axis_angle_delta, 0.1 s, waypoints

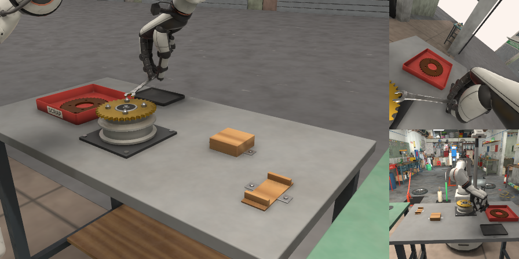R 749 105 119, 0 5 -100, 6 100 5, 9, tips 21 51 176, 34 78 178, 9 84 177, -15 61 80, -31 60 72. Base. Camera 18 -751 409, 66 64 -39, 69 -73 -1

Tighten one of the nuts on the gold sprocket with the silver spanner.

position: 0.0 0.0 -1.9; rotation: 0.71 0.32 -0.63 0.6; gripper: 0.0; thumb: 0.5 2.7 -1.1; index: -0.3 -1.4 -0.6; middle: -0.1 -1.3 -0.6; ring: 0.0 0.0 0.0; little: 0.1 0.0 0.1
base: 0.0 0.0 0.0
